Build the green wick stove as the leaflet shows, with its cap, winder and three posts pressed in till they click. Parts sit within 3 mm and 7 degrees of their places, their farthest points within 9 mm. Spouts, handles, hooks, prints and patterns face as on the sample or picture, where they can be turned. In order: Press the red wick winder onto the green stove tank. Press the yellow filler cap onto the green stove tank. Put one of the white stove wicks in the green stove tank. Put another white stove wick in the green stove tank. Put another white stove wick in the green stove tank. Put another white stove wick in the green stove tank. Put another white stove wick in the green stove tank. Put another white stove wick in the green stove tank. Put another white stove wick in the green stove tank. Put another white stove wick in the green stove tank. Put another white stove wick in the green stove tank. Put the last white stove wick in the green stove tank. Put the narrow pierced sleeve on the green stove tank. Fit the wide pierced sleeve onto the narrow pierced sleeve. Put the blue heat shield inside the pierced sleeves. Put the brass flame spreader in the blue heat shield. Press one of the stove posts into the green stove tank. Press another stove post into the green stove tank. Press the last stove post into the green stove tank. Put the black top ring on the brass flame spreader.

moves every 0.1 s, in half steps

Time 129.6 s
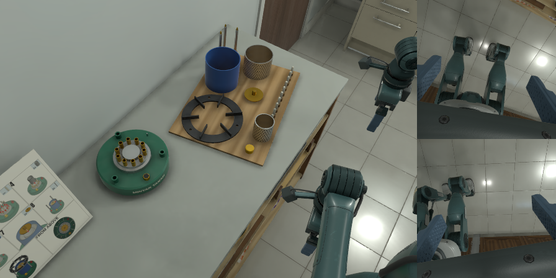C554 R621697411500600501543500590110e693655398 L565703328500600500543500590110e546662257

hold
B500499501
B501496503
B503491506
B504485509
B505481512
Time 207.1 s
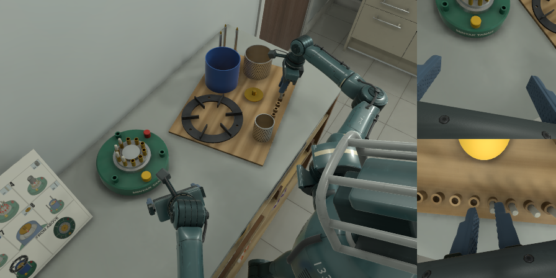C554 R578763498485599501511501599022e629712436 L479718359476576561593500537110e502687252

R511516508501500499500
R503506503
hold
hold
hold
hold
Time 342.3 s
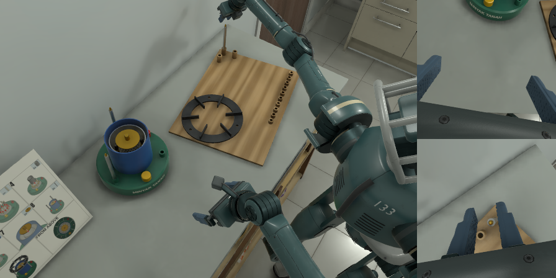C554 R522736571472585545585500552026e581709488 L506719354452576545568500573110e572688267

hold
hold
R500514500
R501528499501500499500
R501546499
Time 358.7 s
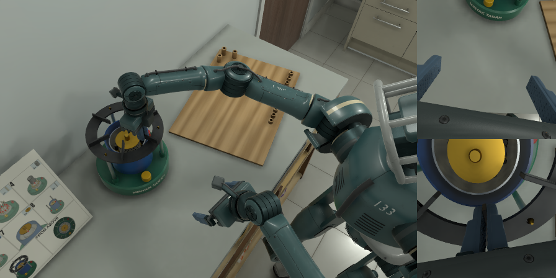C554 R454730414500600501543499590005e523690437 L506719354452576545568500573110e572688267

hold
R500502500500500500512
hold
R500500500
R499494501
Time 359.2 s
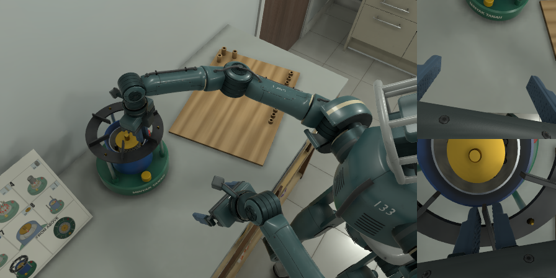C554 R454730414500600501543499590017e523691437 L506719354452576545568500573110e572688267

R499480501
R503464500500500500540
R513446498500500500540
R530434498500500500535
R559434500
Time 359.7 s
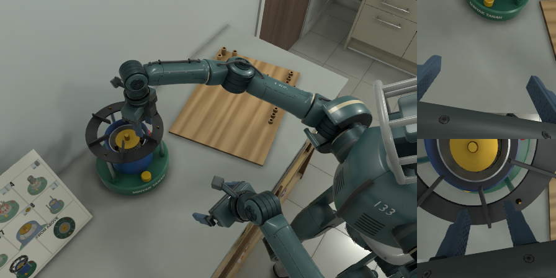C554 R458718414500600501544500590048e524686437 L506719354452576545568500573110e572688267

R581444501
R572462501
R549476498e526488537
R524490498
hold
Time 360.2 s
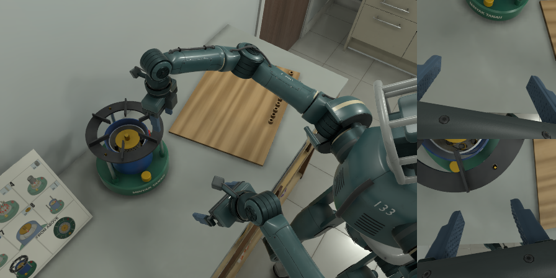C554 R471710414499600501544500590060e531683449 L506719354452576545568500573110e572688267

hold
hold
hold
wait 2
R500500497
hold
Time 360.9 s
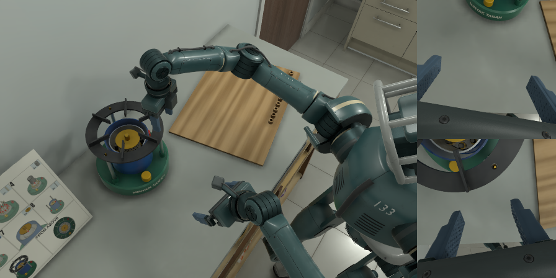C554 R471710414500600500544500590060e531684449 L506719354452576545568500573110e572688267

hold
hold
hold
hold
hold
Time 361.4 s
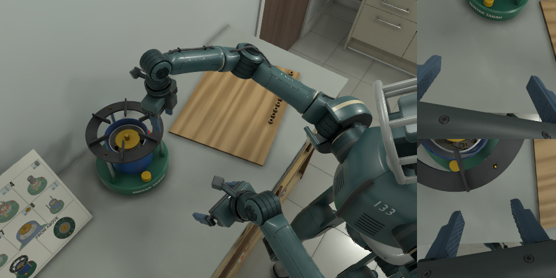C554 R471710413500600500544500590060e531684449 L506719354452576545568500573110e572688267

hold
hold
hold
hold
hold
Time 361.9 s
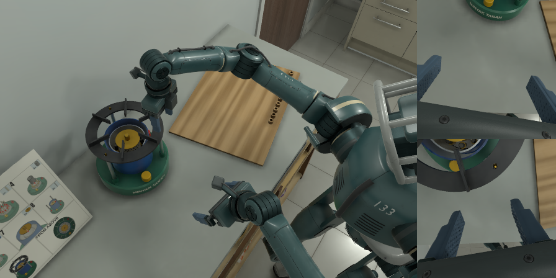C554 R471710413500600500544500590060e531684449 L506719354452576545568500573110e572688267

done
